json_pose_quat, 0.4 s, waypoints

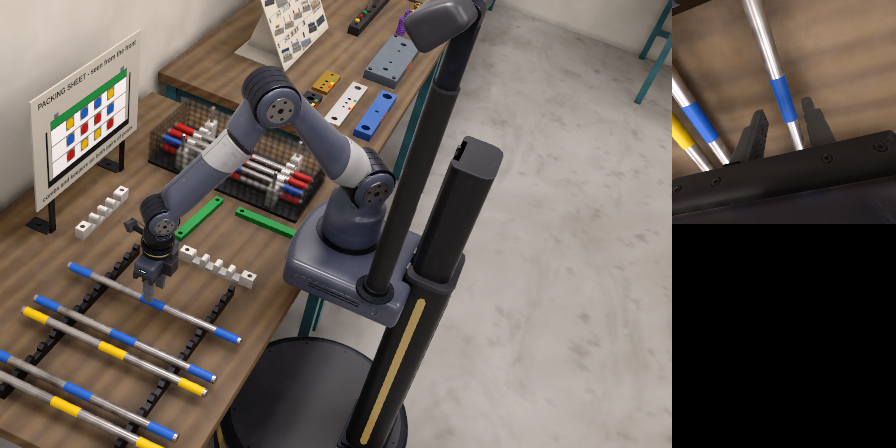R 390 348 876, 0 0 -100, 0 -100 0, 40. Base. Camera -166 1386 2137, 14 -76 -64, -91 -35 21
{"arm": {"position": [0.390, 0.348, 0.876], "rotation": [0.001, -1.000, -0.002, 0.001], "gripper": 0.040}, "base": [0.000, 0.000, 0.000]}

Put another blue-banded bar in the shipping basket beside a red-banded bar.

{"arm": {"position": [0.390, 0.348, 0.838], "rotation": [0.002, -1.000, -0.003, 0.001]}}
